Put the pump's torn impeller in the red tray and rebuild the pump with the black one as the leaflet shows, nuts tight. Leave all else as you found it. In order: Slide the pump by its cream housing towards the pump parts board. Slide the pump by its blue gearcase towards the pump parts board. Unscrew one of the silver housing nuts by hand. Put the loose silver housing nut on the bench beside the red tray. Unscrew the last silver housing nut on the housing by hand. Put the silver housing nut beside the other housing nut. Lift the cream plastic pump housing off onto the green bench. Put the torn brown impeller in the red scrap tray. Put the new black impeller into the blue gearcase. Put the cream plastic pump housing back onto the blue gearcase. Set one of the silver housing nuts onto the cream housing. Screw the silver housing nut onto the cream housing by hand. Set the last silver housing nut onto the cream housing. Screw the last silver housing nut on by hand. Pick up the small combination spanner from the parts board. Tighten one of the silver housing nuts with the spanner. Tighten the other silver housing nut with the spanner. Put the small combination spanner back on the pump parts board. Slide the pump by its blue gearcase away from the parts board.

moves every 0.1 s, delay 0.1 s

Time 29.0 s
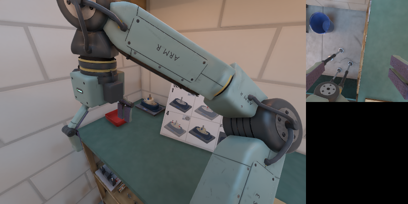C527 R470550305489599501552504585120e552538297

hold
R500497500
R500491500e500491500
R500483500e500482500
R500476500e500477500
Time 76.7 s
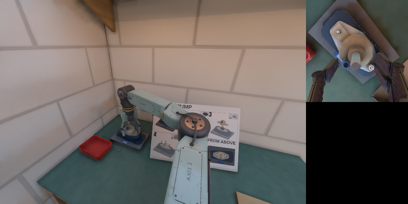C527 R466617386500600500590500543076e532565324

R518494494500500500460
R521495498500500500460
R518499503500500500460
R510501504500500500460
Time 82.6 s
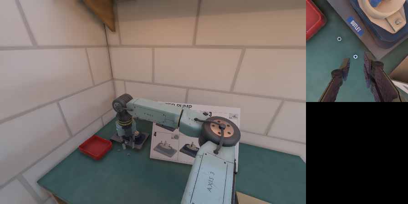C527 R466614366495599511590500543037e548561314

R495456553526499513535
R495465549525499512500
R495478543522499511500
R496491528515499507500
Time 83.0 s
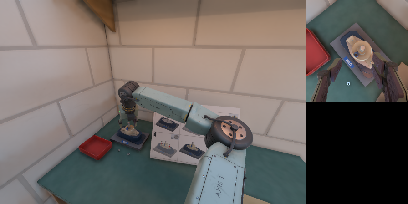C527 R464598386479588543589500545072e552562312

R498498513507499504500
hold
R500501500
hold
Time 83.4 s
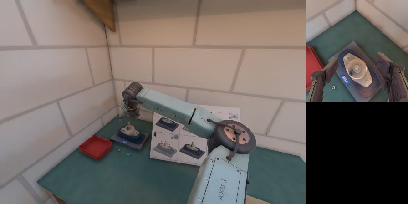C527 R463596391474582551589500546076e553564311

hold
R500514500
R500528500
R500534501
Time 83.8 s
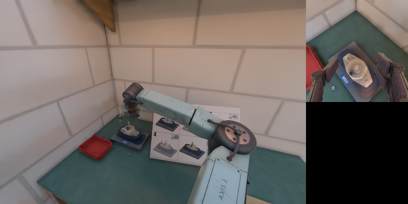C527 R463598391473582551589500546076e554564311

R500531500
R500524500
R500518500
R500514500
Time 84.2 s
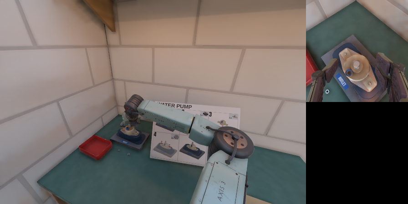C527 R463612391473582551589500546076e555571312

R500511499
R500507499
hold
hold
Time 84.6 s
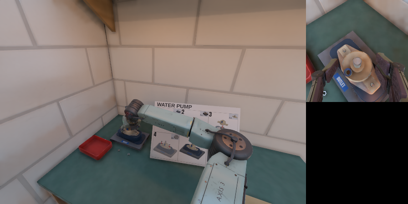C527 R463616391473582551589500546076e556573312

R500499500500500500460
R500499501500500500460
R500500501500500500460
R500500500500500500460
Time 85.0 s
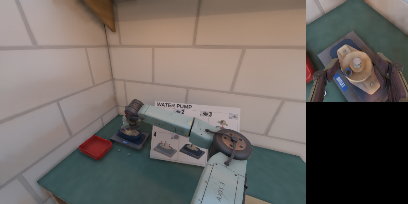C527 R463616391473582551589500546066e555572312

R500500500500500500460
R500500500500500500490
R500500500500500500490
R500500500500500500490
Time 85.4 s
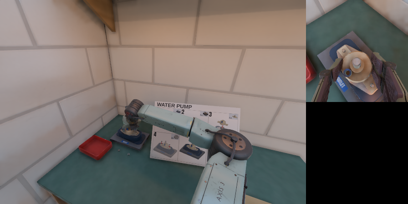C527 R463616391474582551589500546058e555572312

hold
hold
R500491500
R500481500
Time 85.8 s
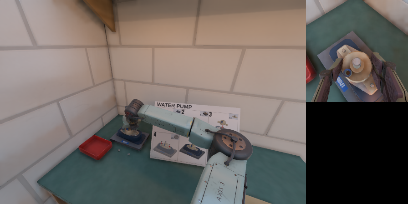C527 R463616391473582551589500546058e555572312

R500474500
R500474499
R500475500
R500474500
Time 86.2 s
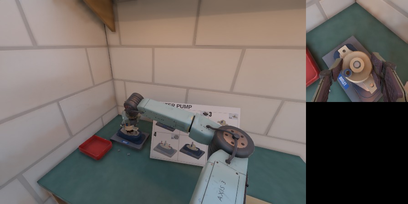C527 R463606391474582551589500546058e554567311

R500474500
R499475498
R498479492501499500500
R496485483501498500500
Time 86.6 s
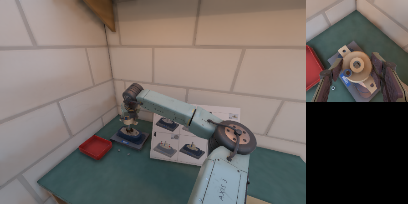C527 R463595391473582551589500546058e554562311

R493500468500496500500
R491515456499494500500
R490526449500493500500e517513489
R489530448500493500500
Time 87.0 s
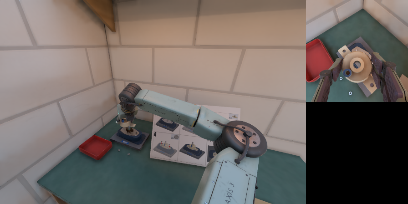C527 R460597376470582550586500552058e559563306

R488533446499493500500
R488533447499493500500
R489536449499493500500
R490537453499493500500
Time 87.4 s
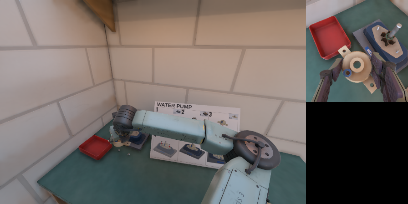C527 R455610354466581547580499560058e564569303

R493536466499495500500
R496530481
R498521491499499500500
R500513497
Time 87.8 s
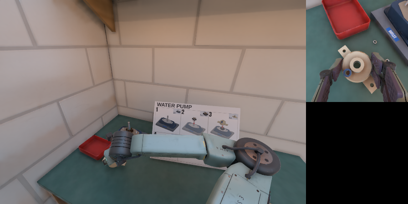C527 R453624342463582544577500564058e565574303

R501506500
hold
R500500500
hold
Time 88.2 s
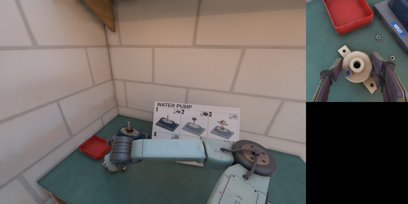C527 R453626341463582544577500564058e565575303

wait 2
R500503500
R500507500
R500509500
R500509500
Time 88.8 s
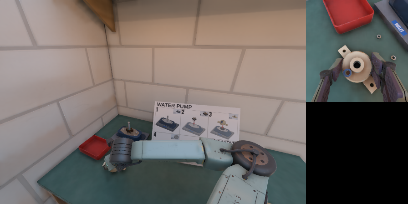C527 R453628341463582544577500564058e565576304

R500506500
hold
hold
R500500500500500500518
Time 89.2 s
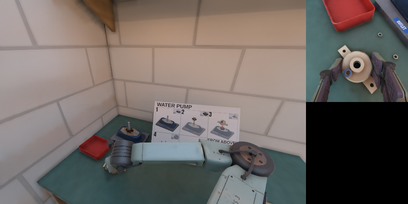C527 R453630341463582544577500564058e565578304

hold
hold
hold
hold
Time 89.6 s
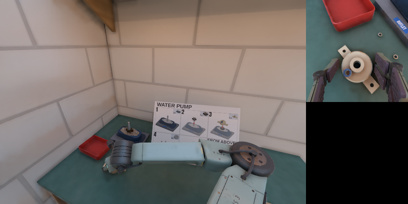C527 R453630341463582544577500564076e565578304

hold
R500494500
R500483500
R500473500
R500469500
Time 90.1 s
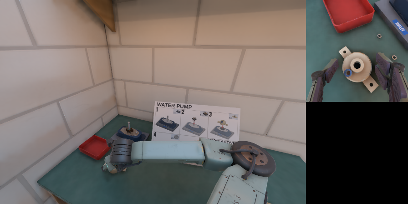C527 R453627341463582544577500564076e565576304

R501468506500502500480
R503466517500507500500
R506466532501515500500
R509470546501522500500
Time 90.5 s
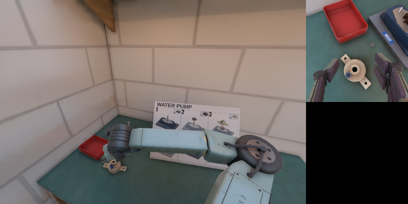C527 R453614345465582546579500561069e564569303

R511474556501527501500
R512478560501530501500
R513480561502530500500
R513481560503530500500e466493523
